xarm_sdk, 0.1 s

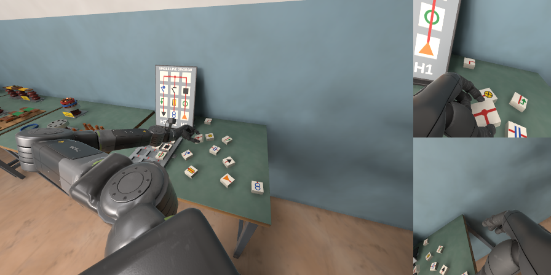R 458 -61 373, -22 87 -45, 97 14 -20, 96, tips 15 -12 123, 21 106 124, 4 106 125, -13 107 122, -28 104 102. L 306 576 79, 68 -44 -59, -57 -82 -4, 24, tips 15 -20 124, 15 -73 125, 7 -45 63, -10 -42 56, -22 -42 51. Base. Head 57 39. Camera 54 74 547, 40 65 -64, 84 -54 -3
right.set_servo_cartesian([458.2, -60.7, 373.4, -156.2, -60.4, 77.2])
right.set_gripper_position(850)
right.move_thumb(14.9, -12.0, 123.1)
right.move_index(21.1, 105.6, 124.2)
right.move_middle(3.9, 106.3, 125.3)
right.move_ring(-12.5, 106.7, 121.6)
right.move_little(-28.1, 104.4, 102.2)
left.set_servo_cartesian([305.5, 576.2, 78.8, -176.0, -53.8, -38.3])
left.set_gripper_position(213)
left.move_thumb(14.7, -20.0, 124.2)
left.move_index(15.5, -73.2, 125.3)
left.move_middle(6.7, -44.8, 62.8)
left.move_ring(-9.7, -42.3, 56.0)
left.move_little(-22.1, -42.0, 50.7)
base.move(0.0, 0.0, 0.0)
head.move(57.2, 38.9)

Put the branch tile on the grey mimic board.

right.set_servo_cartesian([458.5, -60.9, 373.2, -156.1, -60.4, 77.1])
left.set_servo_cartesian([265.6, 620.1, 80.2, -175.5, -50.8, -42.7])
left.set_gripper_position(77)
left.move_thumb(16.0, -39.4, 120.1)
left.move_index(17.0, -55.1, 121.2)
left.move_middle(6.7, -44.9, 62.8)
left.move_ring(-9.8, -42.1, 56.3)
left.move_little(-21.7, -41.6, 50.9)
head.move(57.1, 38.9)
